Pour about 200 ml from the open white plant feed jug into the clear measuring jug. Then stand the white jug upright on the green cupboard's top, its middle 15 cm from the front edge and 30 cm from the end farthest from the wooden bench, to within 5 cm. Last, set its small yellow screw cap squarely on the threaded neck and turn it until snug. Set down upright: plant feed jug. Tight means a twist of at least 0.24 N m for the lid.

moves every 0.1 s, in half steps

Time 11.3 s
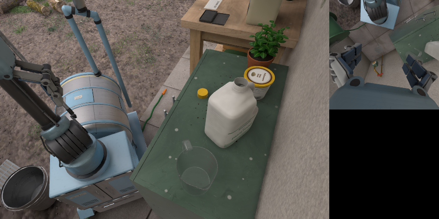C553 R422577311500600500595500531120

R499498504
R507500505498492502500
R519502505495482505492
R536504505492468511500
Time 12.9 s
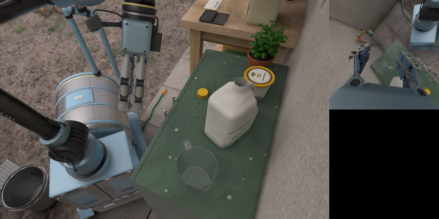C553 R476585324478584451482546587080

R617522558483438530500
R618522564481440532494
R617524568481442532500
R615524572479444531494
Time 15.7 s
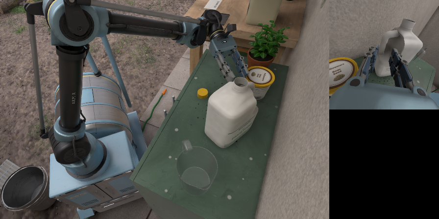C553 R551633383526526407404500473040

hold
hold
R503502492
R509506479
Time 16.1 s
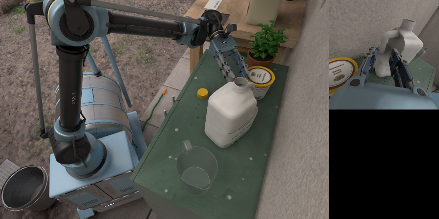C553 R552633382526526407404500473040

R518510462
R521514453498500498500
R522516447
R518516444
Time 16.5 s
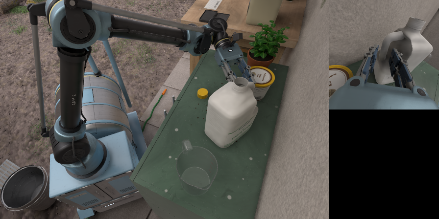C553 R556636372526525407404501473040

R513512451
R510510459
R508508473
R507510479502500500460
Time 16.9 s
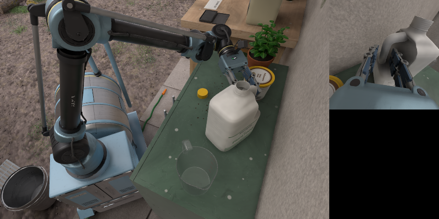C553 R558637364526525407404500473040

hold
hold
hold
hold
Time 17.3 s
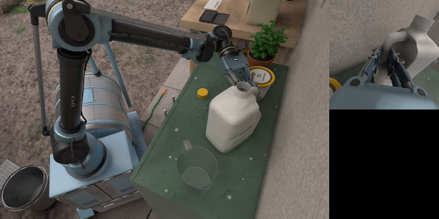C553 R558637363526525407404500473024

hold
R500486502
R500464500
R495434493505500493500
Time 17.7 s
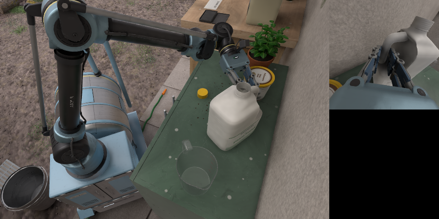C553 R558634362527528408404502473024

R490420488506500489500
R481428477511500481500
R478450470514500476500
R475466466516500472500
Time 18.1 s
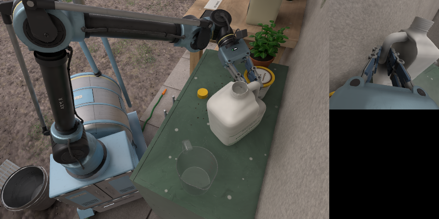C553 R555622357532533411406521474024

R475472466516500472500
R475472466518500472500
R477472466518500472500
R477470466518500472500
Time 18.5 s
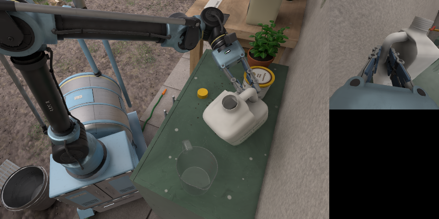C553 R550618350540539417413544479024

R475472466518500472500
R475470466518500472500
R475470466518500472500
R474472468518502472500
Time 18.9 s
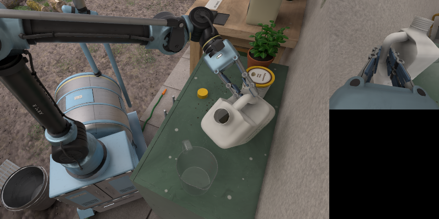C553 R546613342548542423424564487024

R475472466521502471500
R477470466521500471500
R475470466521500471500
R475470466521500471500
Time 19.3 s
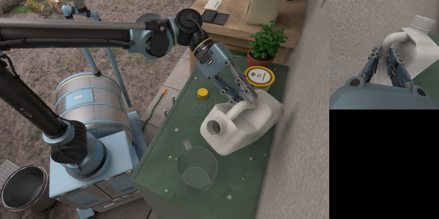C553 R541609335556542429439579498024

R475474466521500469500
R477480466521500467500
R476490468519500468500
R480504471518500472500
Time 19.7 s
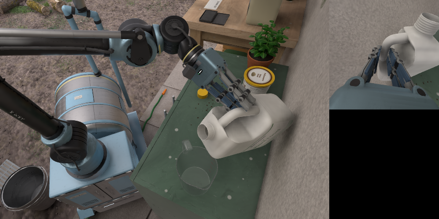C553 R537606328565541436455589511025

R481512475514502474500
R486514484509504479500
R490514488506504485500
R497510495506502489500
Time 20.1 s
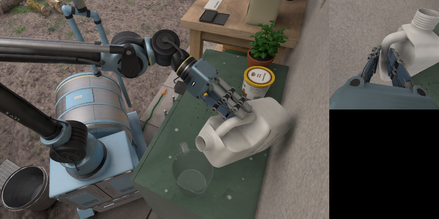C553 R534610324569537438465592516026

hold
hold
R500494502
hold
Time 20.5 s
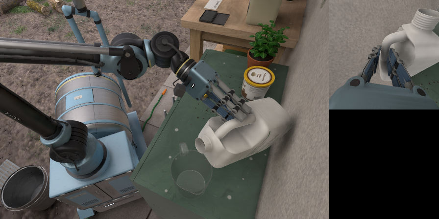C553 R534610324569537438466592518026

hold
hold
R499494506497500495500
R499494508493500493500
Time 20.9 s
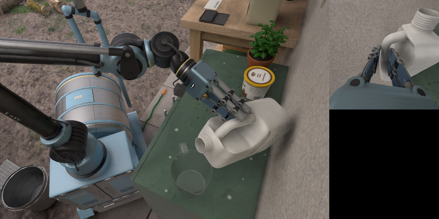C553 R534610324569537438466592517026

R500494512489498492500
R500494516487498490500
R501492518487498490500
R503492521487496492500
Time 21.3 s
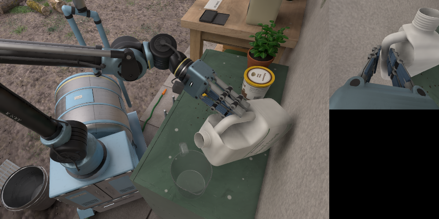C553 R534609327571530437468594509026

R507490523485496494500
R506492527486496496500
R508490529488496500500
R507490531492494503500
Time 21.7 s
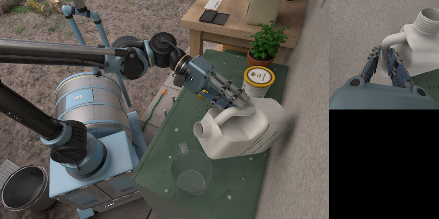C553 R535608332573526436467594500026

R507490535491494507500
R505492537493494507500
R504494539490494511500
R502496539490494511500
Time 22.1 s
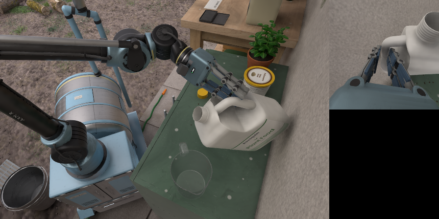C553 R537608338573529438459591494026

R502498541490494513500
R502500543490494511500
R504504541490492513500
R502504541490492513500
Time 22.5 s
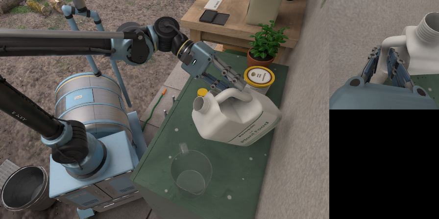C553 R537609345572533439451586488026

R502506541490494513500
R500506540490494515500
R502508541490494515500
R500508538490494515500
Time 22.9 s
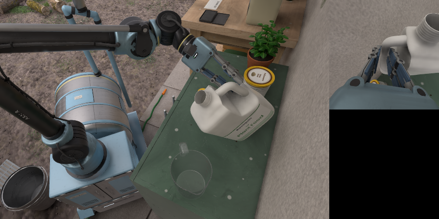C553 R538611353571538440441578480025

R500510538490496515500
R499510534490496515500
R499510532490496513500
R500508530492496511500
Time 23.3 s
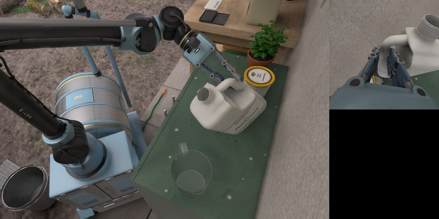C553 R538614360568542440434570474024

R500506528492496511500
R500506524493498509500
R499504520493498507500
R499502518495498505500
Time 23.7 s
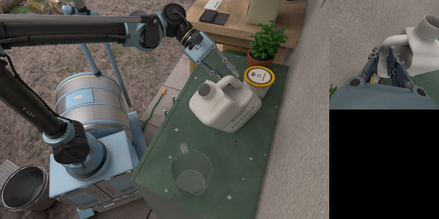C553 R538616364566545440429565471024

R498500514495498503500
R499498510
R499498506496500499500
R497496504
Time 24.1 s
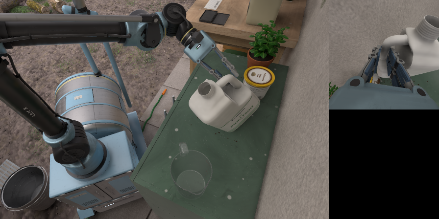C553 R538617365566546440429563470024

hold
hold
hold
R496496499496498499500
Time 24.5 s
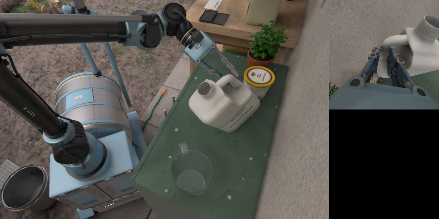C553 R538617365565546440428563470024

R492496497496498501500
R485498490498496502500
R482500485498496502500
R477502480498494502500
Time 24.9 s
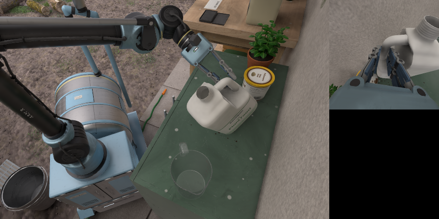C553 R536618362567546441428562468024

R477504480497492504500
R473506480497492504500
R475508480497492504500
R478508483497494506500
